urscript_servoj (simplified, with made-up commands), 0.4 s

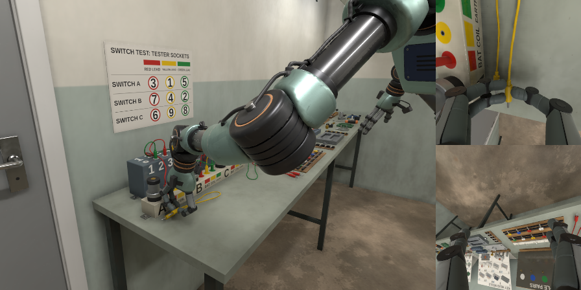R joints -3 11 138 1 -110 -92, 428 -292 223, 42 -15 -89, -6 98 -19, 126, tips 0 -75 146, 12 74 147, -12 74 147. L joints -9 49 88 42 -68 30, 418 539 30, 19 11 -97, -85 -48 -22, 6, tips 0 12 129, 12 -11 131, -12 -11 130. Torso joints 822. Base. Camera -226 696 420, 88 -39 -28, -40 -91 1
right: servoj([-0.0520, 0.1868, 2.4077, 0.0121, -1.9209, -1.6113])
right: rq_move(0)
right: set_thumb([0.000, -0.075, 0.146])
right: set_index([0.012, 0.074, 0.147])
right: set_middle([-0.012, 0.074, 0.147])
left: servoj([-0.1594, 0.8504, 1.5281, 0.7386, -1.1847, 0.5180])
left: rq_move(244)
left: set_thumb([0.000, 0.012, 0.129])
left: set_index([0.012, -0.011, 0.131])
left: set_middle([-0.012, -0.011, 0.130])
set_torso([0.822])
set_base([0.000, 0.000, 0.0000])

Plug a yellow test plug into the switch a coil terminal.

right: servoj([-0.0533, 0.1869, 2.4097, 0.0121, -1.9211, -1.6109])
left: servoj([-0.2597, 0.9473, 1.6052, 0.8360, -1.0690, 0.5466])
left: rq_move(255)
left: set_thumb([0.000, -0.001, 0.120])
left: set_index([0.012, 0.001, 0.123])
left: set_middle([-0.012, 0.000, 0.124])
set_base([0.000, 0.000, 0.0001])
